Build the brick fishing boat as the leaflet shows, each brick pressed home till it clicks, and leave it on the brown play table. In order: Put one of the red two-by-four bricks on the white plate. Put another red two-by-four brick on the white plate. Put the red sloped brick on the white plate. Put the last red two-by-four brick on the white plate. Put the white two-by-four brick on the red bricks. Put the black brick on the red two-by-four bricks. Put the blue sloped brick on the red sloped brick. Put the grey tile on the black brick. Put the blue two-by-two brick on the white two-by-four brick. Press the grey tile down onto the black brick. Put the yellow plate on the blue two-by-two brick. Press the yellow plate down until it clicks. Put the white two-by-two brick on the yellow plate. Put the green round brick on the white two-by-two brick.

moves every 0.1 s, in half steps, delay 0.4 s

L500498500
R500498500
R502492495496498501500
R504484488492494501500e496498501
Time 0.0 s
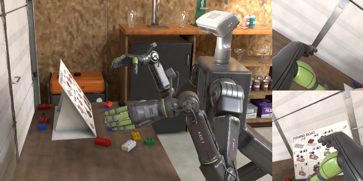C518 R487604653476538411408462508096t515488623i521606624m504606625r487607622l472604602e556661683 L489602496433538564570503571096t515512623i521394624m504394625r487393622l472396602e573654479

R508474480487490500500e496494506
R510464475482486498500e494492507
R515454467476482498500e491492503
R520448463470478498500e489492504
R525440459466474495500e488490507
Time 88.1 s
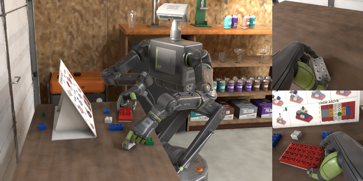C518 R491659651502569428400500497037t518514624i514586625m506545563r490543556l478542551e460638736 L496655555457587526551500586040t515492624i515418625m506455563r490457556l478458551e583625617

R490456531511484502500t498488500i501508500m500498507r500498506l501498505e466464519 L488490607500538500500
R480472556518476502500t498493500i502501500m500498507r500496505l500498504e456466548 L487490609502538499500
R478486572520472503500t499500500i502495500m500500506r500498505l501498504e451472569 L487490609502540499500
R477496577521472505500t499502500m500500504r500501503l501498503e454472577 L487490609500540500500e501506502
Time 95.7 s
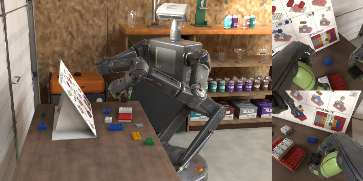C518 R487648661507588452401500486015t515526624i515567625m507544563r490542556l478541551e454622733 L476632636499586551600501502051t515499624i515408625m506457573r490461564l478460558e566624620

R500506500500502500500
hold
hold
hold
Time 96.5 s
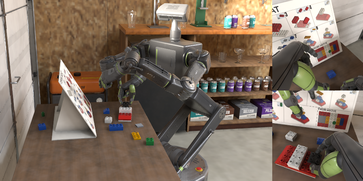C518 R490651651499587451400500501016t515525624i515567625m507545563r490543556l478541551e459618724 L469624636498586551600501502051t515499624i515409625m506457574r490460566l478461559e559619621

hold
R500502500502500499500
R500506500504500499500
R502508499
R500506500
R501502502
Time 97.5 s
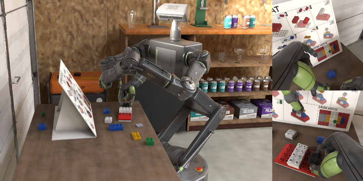C518 R490652651500588453400500501016t515525624i515567625m507545563r490543556l478541551e459619724 L469624636498586551600501502051t515499624i515409625m506457574r490460566l478461559e559619621

R500502500
R501504502
hold
R499504503
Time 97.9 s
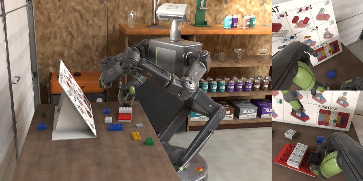C518 R490653651500588453400500501016t515525624i515567625m507545563r490543556l478541551e459619724 L469624636498586551600501502051t515499624i515409625m506457574r490460566l478461559e559619621

hold
hold
R500512500t502524493i503478493m500499501r500500501
R500520500t504536485i506466484
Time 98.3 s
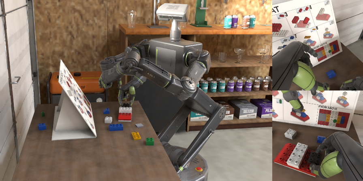C518 R490653651500588453400500501016t515525624i515566625m507545563r490543556l478541551e459619724 L469624636498586551600501502051t515499624i515409625m506457574r490460566l478461559e559619621

R500524500501500497500t504539483i506463482
R499526498t504540482i507462481m500500499r500500499
R499526496503500501500i506463482
R500524494503500508500
R499524496503500503500
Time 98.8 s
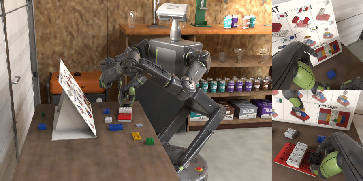C518 R490654651500588452400500501014t515526624i515566625m507544564r490543557l478541551e459620724 L469624636498586551600501502051t515499624i515409625m506457574r490460566l478461559e559619621

R497522499503500497500
R498516501
R498508501
R499504503
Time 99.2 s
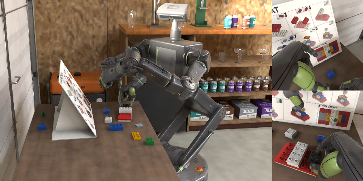C518 R490654651498587452400498501013t516528624i516567625m507545563r490543556l478541551e460620724 L469624637498586551600501502051t515499624i515409625m506457574r490460566l478461559e559619621

R499500503 L501498502
R499500503502500499500
hold
hold
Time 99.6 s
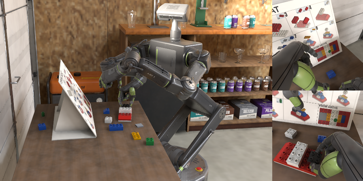C518 R490654651500588452400500501013t516527624i516567625m507545563r490543556l478541551e460620724 L469624636498586551600501502051t515499624i515409625m506457574r490460566l478461559e559619621

Rt502521493i502479493 Lt500493500i500506500
R499498503t499500500i500499500
Rt500498500i500502500 Lt500493500i500506500
R501492504t500497500i501504500 Lt500496500i500504500
R498470505500496500500t500489499i500511500m500499503r500499502l500499502e493470498 Lt501487500i501513500m500500498r500500498l501500499
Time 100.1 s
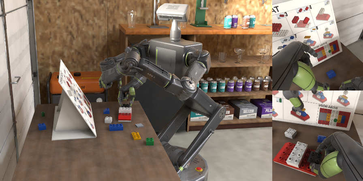C518 R490654651500588453400500501014t516527624i516567625m507545563r490543556l478541551e460620724 L469624636498586551600501502049t515497624i515410625m506457574r490460566l478461559e559619621

R490444508500492500500t500483500i500518500m500499506r500497503l501497503e477434506 Lt500494500i500506500m500499500r500501500l501500500
R465430521504486500500t500488500i499512500r500498506l500498505e458402530 Lt500501500i500498500m500500501r500500501
R444424538506480500500i499504500m500500506r500499504e443390564 L500500504498496501500
R428426548506476500500t499500500m500500506l500500502e440412592 L498506507497486499500
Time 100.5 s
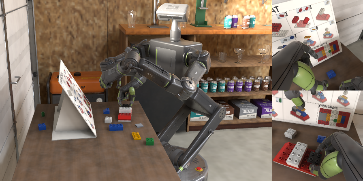C518 R490653652500588453400501501019t515524624i516570625m507545563r490543556l478541551e459618724 L469624636498586551600501502039t515490624i515417625m506457574r490460566l478461559e559619621

R423428552506474500500t500501500r500500502l501500502e447446605 L500514511497474499500
R422430550507474502500r500500502e458464605 L500516513496466500500
R422434550507474502500r500500502l501500502e468468605 L500518513496464500500
R422436550507474502500r500500502e476482603 L500520513496464500500
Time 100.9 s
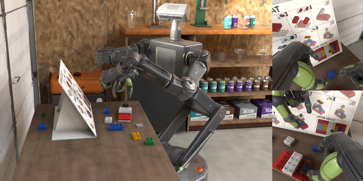C518 R481639657505590456401500489039t515510624i515584625m507543570r490540562l478539556e448598736 L469624636497586551600501504036t515488624i515418625m506457574r490460566l479461559e560620621

R422432550507476502500r500500502l500500502e483492594 L499518513497464499500
R421432551508476504500r500500502 L499518513497464499500
R422434550508474504500 L501520515497464499500
R424434549508474504500 L500518513497464499500
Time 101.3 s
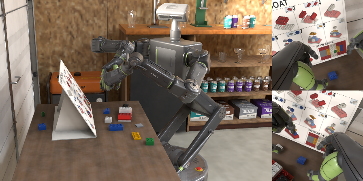C518 R462623669513592463405500468037t515511624i515583625m507543574r490540564l479539558e440591759 L468629639485588545595500532037t515489624i515417625m506457575r490460566l479461559e566623620

R424434549506474504500 L500518513497464497500
R422434550506474504500 L499518513497464497500
R424436549506474504500 L499520513497464497500e480506509
R426434548506474504500 L499520513497464497500e478504510
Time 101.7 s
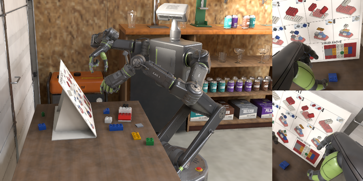C518 R447610678517594470412500453037t515511624i515583625m507543574r490540566l479539560e439589776 L467633641475589539585500553037t515489624i515417625m506457575r490460566l479461559e567625620

R426434548506474504500 L499518513497464499500e473504512
R432438546504476505500 L499518513499464496500
R439446542505478507500 L500518513499464496500
R452454532504482505500 L500518511499464496500
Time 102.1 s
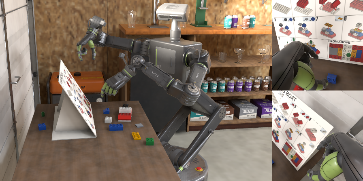C518 R430597689519595477422500437037t515511624i515583625m507543574r490540566l479539560e440586784 L467638643468590529568500574037t515489624i515417625m506457575r490460566l479461559e563627622

R468468523503488503500 L498518511499464496500
R484480510 L499518513499464496500
R497492503501498502500 L500518513499464496500
L500520511499464496500
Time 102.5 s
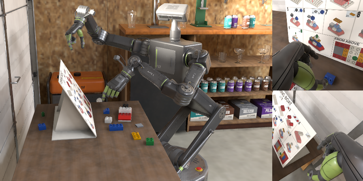C518 R415584698520597483434500425037t515511624i515583625m507543574r490540566l479539560e441582783 L466642645464591518545500589037t515489624i515417625m506457575r490460566l479461559e556629626

L498518511499464496500e462492525
L498518511499464496500e463480520
L498518511500466496500e462474518
L498518511501468497500e464458511
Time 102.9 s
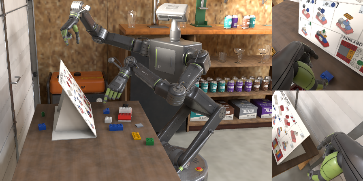C518 R412581700519597485437500422037t515511624i515583625m507543574r490540566l479539560e441581782 L465647648463593506517500599037t515489624i515417625m506457575r490460566l479461559e548631633

L499514509501472497500e469444503
L501506504501482497500e483460500
hold
L502498499
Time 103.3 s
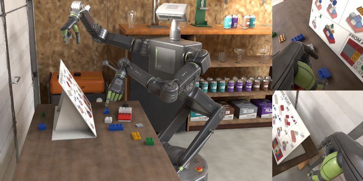C518 R412582700519597485437500422037t515511624i515583625m507543574r490540566l479539560e441581782 L464651650465594498494500600037t515489624i515417625m506457575r490460566l479461559e540625636

hold
hold
hold
R504498499 L504498499
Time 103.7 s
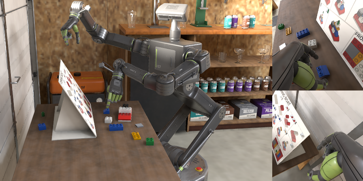C518 R412581700519597485437500422037t515511624i515583625m507543574r490540566l479539560e441581782 L464652651467594494483500599037t515489624i515417625m506457575r490460566l479461559e537619636

R506496498
hold
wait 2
L501514502t500495500i500505500e498496501
L499528503500498500500e499492498
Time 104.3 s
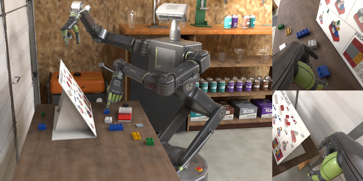C518 R412581700519597485437500422037t515511624i515583625m507543574r490540566l479539560e441581782 L464652650467594495483500599037t515489624i515417625m506457575r490460566l479461559e538620636

R502498499 L500532500t500495500i500505500e497490499
L502528499t500496500i500505500e500488496
L504516499t500497500i500505500e499492498
Lt500497500i500505500e498496501
